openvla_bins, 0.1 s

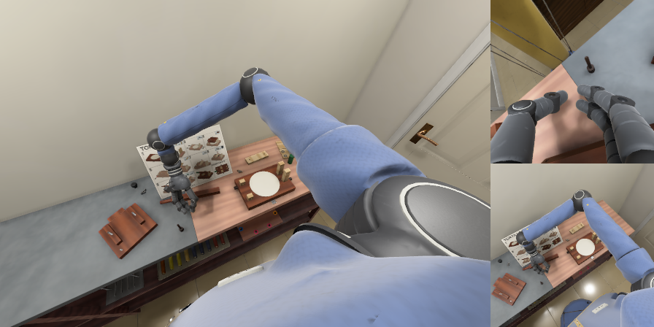R -273 217 792, 23 94 27, -90 10 42, 15, tips 0 -19 177, 15 18 178, -15 18 178. Base. Head -30 49. Camera 1702, 0 -66 -76

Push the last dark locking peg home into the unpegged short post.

117 134 123 118 121 122 26 128 128 128 128 128 128 128 128 128 128 128 128 128 128
